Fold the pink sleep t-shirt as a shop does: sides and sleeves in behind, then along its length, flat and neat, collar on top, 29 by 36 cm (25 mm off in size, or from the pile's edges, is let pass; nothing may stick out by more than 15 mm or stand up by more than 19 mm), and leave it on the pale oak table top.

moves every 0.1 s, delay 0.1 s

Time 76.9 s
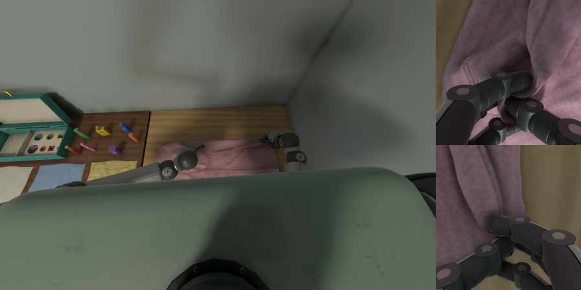C566 R573687343497588547495453588000t500495643i523492641m500512649r477491641e557633228 L457685318475588540548547426000t500505642i523511641m500489649r477511641e392616259 E496566

hold
hold
hold
R500499499498500500500 L501499499498500499500
R500499499496500500500t500512493i500504502m500484493r500506503 L501499499497500498500t500490494i500494502m500514493r500494502
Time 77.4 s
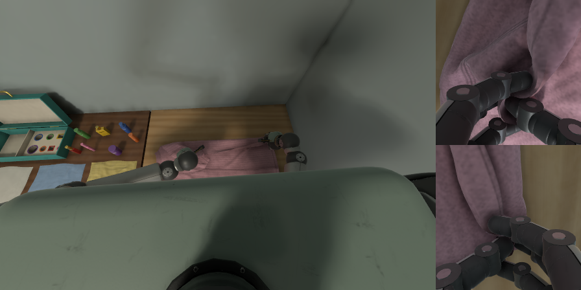C566 R573687342497589546495454589000t500495643i523492641m500512649r477491641e556633228 L457685317475589538548546425000t500505642i523511641m500489649r477511641e392617257 E496566

R500499499495500500500t500494499i500520504m500500496r500516504 L501499499496500497500t500507500i500481504m500498497r500481504
R500498498494500499500t500479502i500533505m500512498r500530506 L500499500495500497500t500521503i500469505m500485498r500470505
R500499498493500499500t500475502i500527503m500513497r500526503 L500499499495500496500t500525503i500467504m500483498r500467504
R500499499492500500500t500477502m500517499r500517502 L499499499494500496500t500522502m500484499
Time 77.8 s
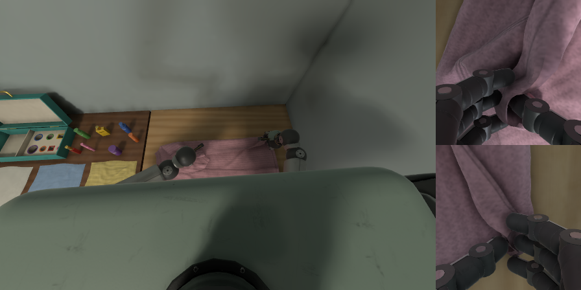C566 R573687342498592539495461592012t500486644i523513646m500516647r477510646e556634231 L458685317479592532550539422014t500514643i523491645m500483647r477491645e396621248 E496566

R500499499492500500500t500488501i500510501m500510500r500513501 L499499500494500496500t500512501i500486501m500492500r500486501
R500499499491500499500t500495500m500505500 L498500500493500496500t500505500i500494500r500494500
R500499498491500499500i500504500 L498499500493500496500t500501500
R500498498491500500500r500503500 L499499499493500495500
